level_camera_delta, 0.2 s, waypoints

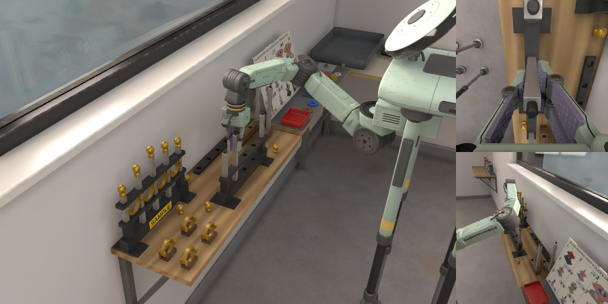R 27 898 1425, 0 100 0, -88 -1 47, 15. Base. Camera 1096, 0 55 84, 100 0 0

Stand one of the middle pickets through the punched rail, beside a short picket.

R500507500500500500485
